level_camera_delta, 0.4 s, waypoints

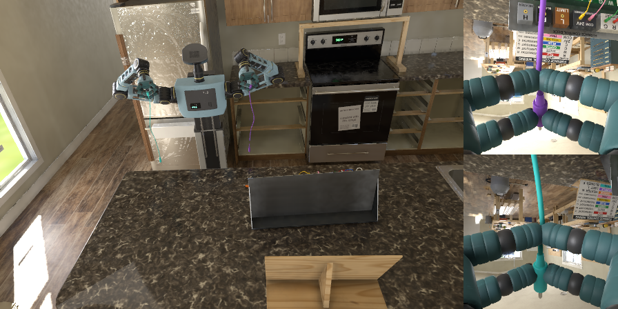R -495 661 1635, 23 58 -78, 96 0 28, 0, tips 19 -4 108, 19 6 108, -19 9 107, -19 -10 107. L 44 664 1645, 15 57 -81, 98 1 19, 0, tips 19 4 107, 19 -6 108, -19 -9 108, -19 9 107. Base. Camera 1146, -5 54 84, 100 8 0

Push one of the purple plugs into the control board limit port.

R500500500500500500501t500512489i500481481m500482484r500518484 L500500500t500487489i500518482m500518483r500483484 B500517485
